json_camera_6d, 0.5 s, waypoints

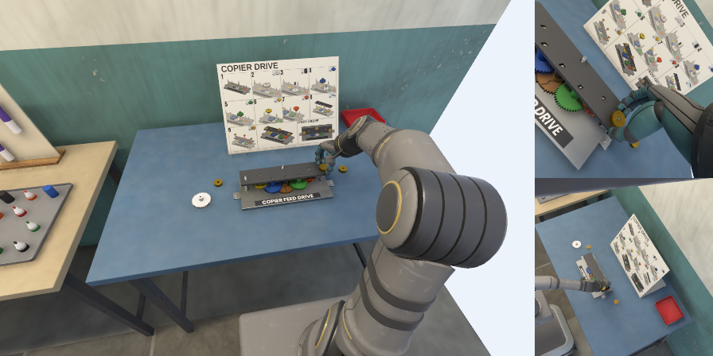R 172 -36 719, 0 70 72, -31 -68 66, 31, tips 12 17 104, 20 61 105, 5 61 106. Base. Head -9 47. Camera 574, 0 -69 -73
{"arm": {"position": [0.172, -0.036, 0.719], "rotation": [-0.952, 0.218, -0.215, -0.306, -0.685, 0.662], "gripper": 0.031, "thumb": [0.012, 0.017, 0.104], "index": [0.020, 0.061, 0.105], "middle": [0.005, 0.061, 0.106]}, "base": [0.000, 0.000, 0.000], "head": [-0.161, 0.814]}

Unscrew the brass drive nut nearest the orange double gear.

{"arm": {"position": [0.172, -0.037, 0.720], "rotation": [-0.858, -0.378, 0.348, 0.514, -0.617, 0.597], "gripper": 0.032, "thumb": [0.012, 0.017, 0.104], "index": [0.020, 0.060, 0.105], "middle": [0.005, 0.061, 0.105]}, "base": [0.000, 0.000, 0.000], "head": [-0.161, 0.814]}
